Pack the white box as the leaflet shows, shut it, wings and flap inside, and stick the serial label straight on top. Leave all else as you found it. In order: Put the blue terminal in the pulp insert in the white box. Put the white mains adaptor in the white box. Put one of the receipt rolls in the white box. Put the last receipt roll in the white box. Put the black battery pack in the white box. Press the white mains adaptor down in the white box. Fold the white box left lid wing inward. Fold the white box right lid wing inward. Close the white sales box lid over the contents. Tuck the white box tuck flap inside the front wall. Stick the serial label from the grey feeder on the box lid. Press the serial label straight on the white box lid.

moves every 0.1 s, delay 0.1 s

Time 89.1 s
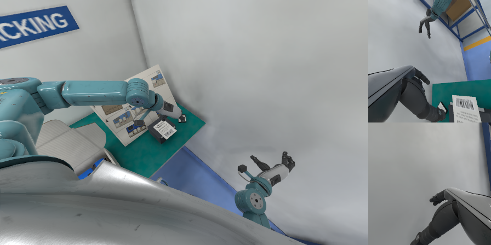C554 R588630298531550581590457493096t515488623i521606624m504606625e550613189 L487619339495595530400494503049t515497624i515410625m506456574e396560313 E520554

hold
L500502522499500498500
L501505543497500497500
L505513549496498497500
L510523545496496498500
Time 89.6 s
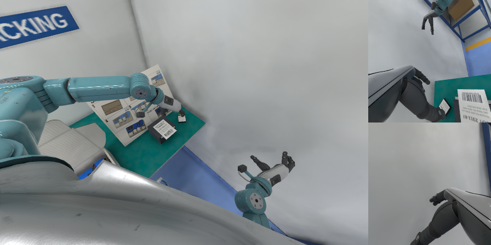C554 R588630298531550581590457493096t515488623i521606624m504606625e550613189 L488621351498596527400497503049t515497624i515410625m506456574e398560315 E520554

L512531541496494499500
L513535537496494499500
L512540532495494498500
L510544528495495498500
L508547521496497497500
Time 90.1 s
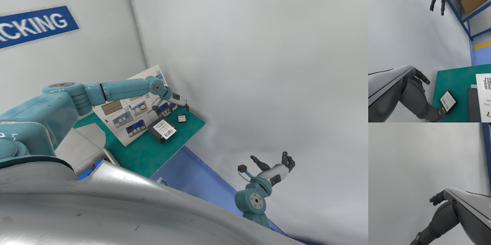C554 R588630298531551581590457493096t515488623i521606624m504606625e550613189 L494639370499599517400500493049t515497624i515410625m506456574e415570321 E520554

L507545516496498496500
L504530508
L502511502500499499500
L500501500
hold
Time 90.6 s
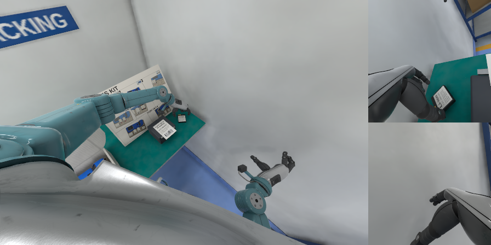C554 R588630298531550581590457493096t515488623i521606624m504606625e550613189 L497654376502599512401504491049t515497624i515410625m506456574e429580321 E520554

hold
hold
L500506500t500498500i500502500
L500512501t500493500i500507500m500500499
L501515501t500498500i500502500m500500501
L501514501t500493500i500507500m500500499
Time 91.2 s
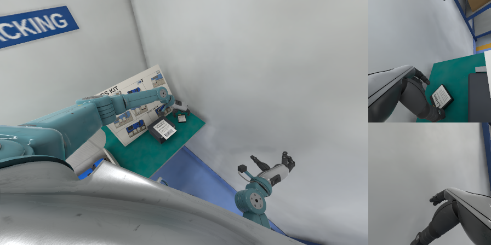C554 R588630298531550581590457493096t515488623i521606624m504606625e550613189 L497657376502599512401504490043t515493624i515414625m506456573e431582320 E520554

L500514502t500501500i500499500m500500501
L500513502
L500509501
hold
Li500499500
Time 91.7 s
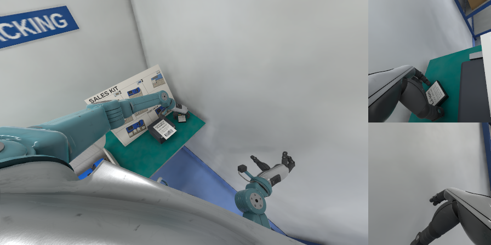C554 R588630298531550581590457493096t515488623i521606624m504606625e550613189 L497663377502599512401504491043t515493624i515414625m506456574e436585319 E520554

hold
Lt500497500i500503500
Lt500495500i500505500
Li500505500
Lt500496500i500505500
Lt500496500i500505500
Li500505500
